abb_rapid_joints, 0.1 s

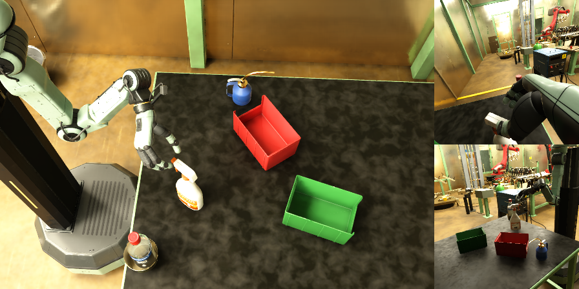R joints -9 4 133 -59 -107 105, 516 -135 308, 66 -30 -69, -41 -91 0, 44, tips 19 25 148, 28 87 150, 5 88 149, -16 89 146. Torso joints 720. Camera 712 -777 1552, -4 49 -87, 100 6 -1
MoveAbsJ [-8.9,3.8,132.9,-59.1,-107.2,104.9], vmax, fine, tool0;
g_MoveTo 43.6;
Set_thumb [19.2,24.8,148.3];
Set_index [27.6,87.4,149.6];
Set_middle [5.2,87.6,149.4];
Set_ring [-16.0,88.7,145.6];
Set_torso [719.9];

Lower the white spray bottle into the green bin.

MoveAbsJ [-8.2,3.7,131.0,-58.1,-105.7,106.3], vmax, fine, tool0;
g_MoveTo 44.1;
Set_thumb [19.0,24.4,148.4];
Set_index [27.5,87.6,149.6];
Set_middle [5.2,87.8,149.4];
Set_ring [-16.0,88.6,145.5];
